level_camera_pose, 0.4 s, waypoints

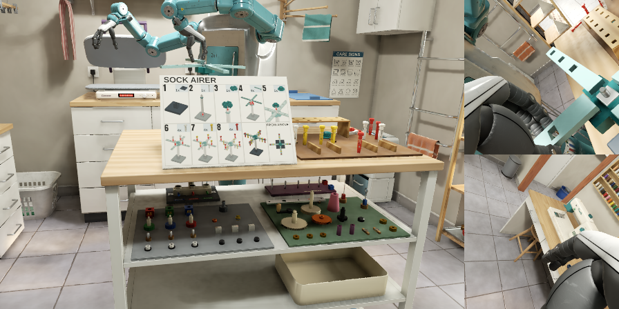R -658 -32 1927, 0 100 0, -59 0 -81, 96, tips 15 -12 123, 21 106 124, 4 106 125. L -150 16 1546, -1 100 6, -89 2 -46, 19, tips 15 -30 124, 24 -65 125, 7 -64 126. Base. Camera 1208, 1 27 96, 100 -2 0
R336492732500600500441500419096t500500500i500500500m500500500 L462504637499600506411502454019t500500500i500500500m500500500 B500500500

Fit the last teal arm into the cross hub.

L462508637499600506411502454004t501484495i499506498m499509496
